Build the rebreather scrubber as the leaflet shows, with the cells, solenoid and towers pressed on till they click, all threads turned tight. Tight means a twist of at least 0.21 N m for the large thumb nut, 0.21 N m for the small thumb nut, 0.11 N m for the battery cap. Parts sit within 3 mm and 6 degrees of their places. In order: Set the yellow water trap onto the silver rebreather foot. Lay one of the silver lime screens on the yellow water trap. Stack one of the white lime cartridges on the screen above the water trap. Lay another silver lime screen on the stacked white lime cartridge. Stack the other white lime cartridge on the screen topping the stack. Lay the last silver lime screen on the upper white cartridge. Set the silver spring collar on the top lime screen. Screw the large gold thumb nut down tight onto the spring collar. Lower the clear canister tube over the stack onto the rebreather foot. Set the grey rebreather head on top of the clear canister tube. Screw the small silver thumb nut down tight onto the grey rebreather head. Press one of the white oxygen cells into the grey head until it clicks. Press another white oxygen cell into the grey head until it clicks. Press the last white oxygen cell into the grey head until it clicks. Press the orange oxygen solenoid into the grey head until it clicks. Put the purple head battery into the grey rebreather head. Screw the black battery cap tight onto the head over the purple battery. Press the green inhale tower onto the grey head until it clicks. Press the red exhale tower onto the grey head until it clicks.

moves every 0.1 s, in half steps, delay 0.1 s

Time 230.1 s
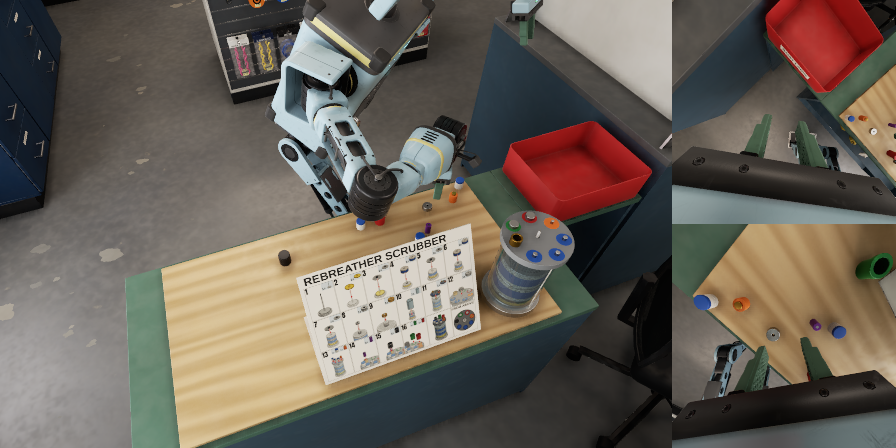C552 R563747471500600499474500403046e514686414 L638682564520597483440498420035e612648646

R491570521502528499500
R497544506502514499500
R499524503
R500510500
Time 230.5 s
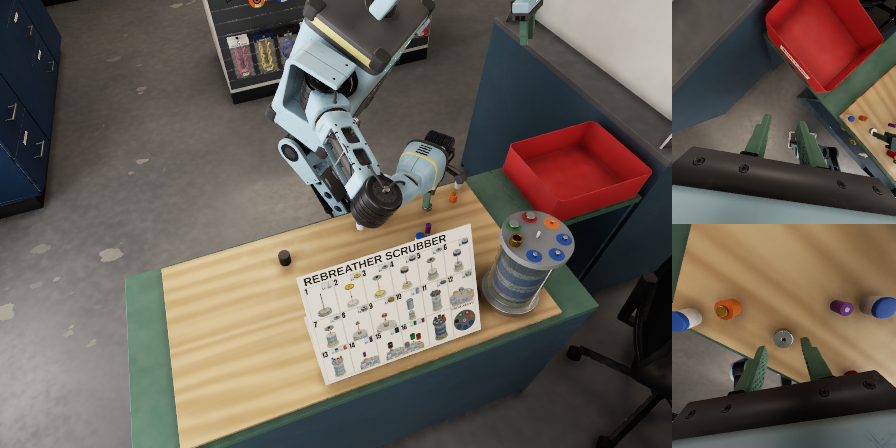C552 R561760475501600500457500410046e514692416 L638682564520597483440498420035e612648646

R500504500
hold
hold
R499528498
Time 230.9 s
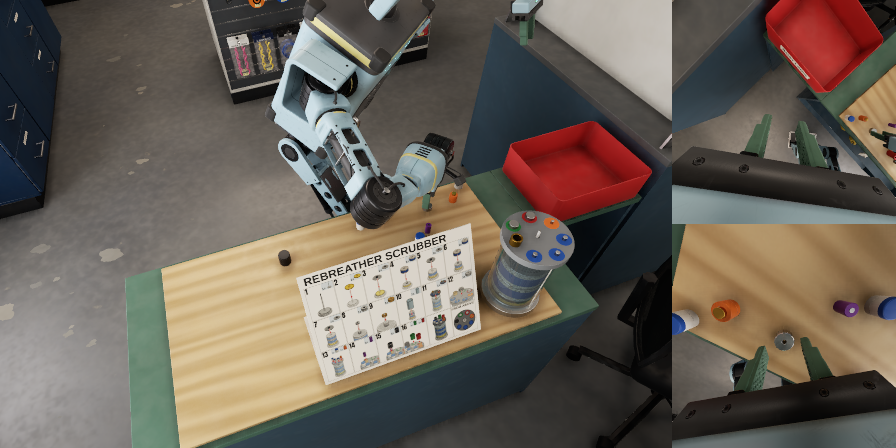C552 R561762476501600500456500410046e514693416 L638682564520597483440498420035e612648646

R499550498500502500500
R500538500
R502516499
hold
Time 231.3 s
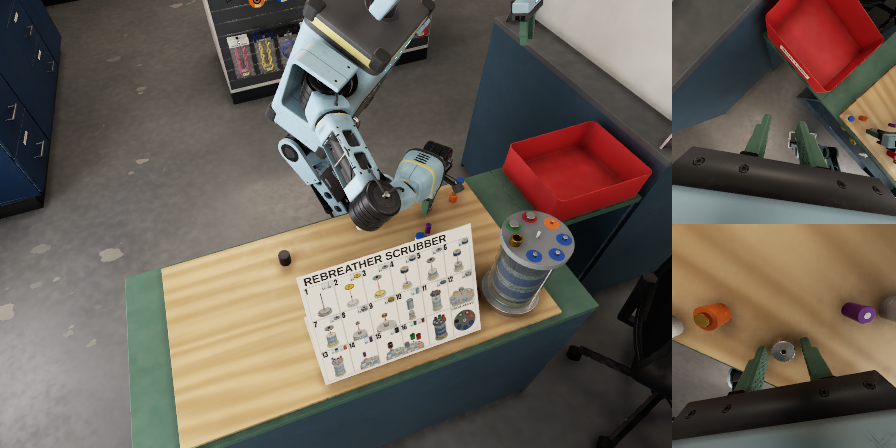C552 R561769475501600500456500410046e514697417 L638682564520597483440498420035e612648646

hold
hold
R500500500500500500477
hold
hold
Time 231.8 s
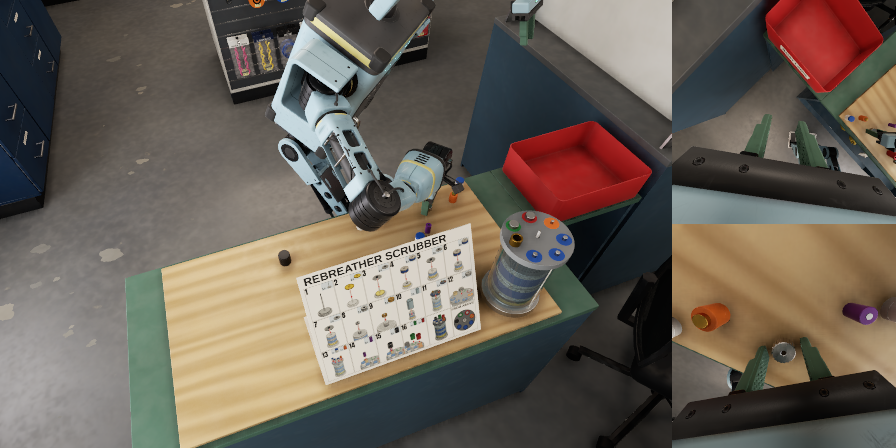C552 R561769475501600500456500410030e514697417 L638682564520597483440498420035e612648646

hold
hold
R500500500500500500492
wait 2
R500470500
R501438497e502464487
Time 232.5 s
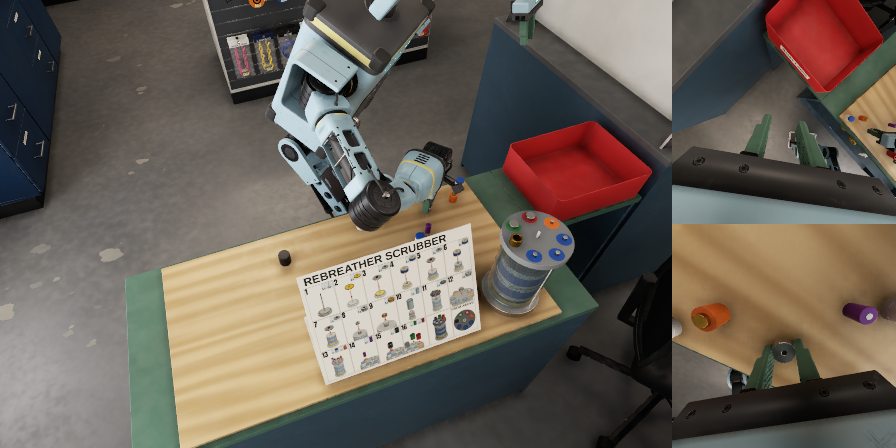C552 R561767475501600500456500410028e514696417 L638682564520597483440498420035e612648646

R509412483e499448482
R519400468e497442483
R527398455501500502504e489440481
R532406443e487444485
